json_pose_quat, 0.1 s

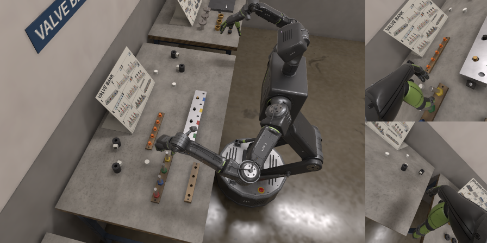R 334 -471 219, -1 -1 -100, 100 0 -1, 96, tips 15 -12 123, 23 106 124, 6 106 125, -10 40 66, -21 39 60. L 515 409 116, 0 1 -100, -86 50 0, 49, tips 15 -15 125, 24 -78 125, 7 -78 126, -10 -40 66, -22 -39 59. Base. Camera 281 1034 1212, 15 -59 -80, -97 -24 -1
{"right": {"position": [0.334, -0.471, 0.219], "rotation": [0.001, -0.707, -0.707, 0.005], "gripper": 0.096, "thumb": [0.015, -0.012, 0.123], "index": [0.023, 0.106, 0.124], "middle": [0.006, 0.106, 0.125], "ring": [-0.010, 0.040, 0.066], "little": [-0.021, 0.039, 0.060]}, "left": {"position": [0.515, 0.409, 0.116], "rotation": [0.003, -0.499, 0.867, 0.002], "gripper": 0.049, "thumb": [0.015, -0.015, 0.125], "index": [0.024, -0.078, 0.125], "middle": [0.007, -0.078, 0.126], "ring": [-0.010, -0.040, 0.066], "little": [-0.022, -0.039, 0.059]}, "base": [0.000, 0.000, 0.000]}

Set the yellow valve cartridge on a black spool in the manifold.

{"right": {"middle": [0.005, 0.106, 0.125]}, "left": {"position": [0.517, 0.409, 0.101], "gripper": 0.038, "thumb": [0.015, -0.020, 0.125], "index": [0.024, -0.073, 0.125], "middle": [0.007, -0.072, 0.126], "little": [-0.021, -0.039, 0.059]}}
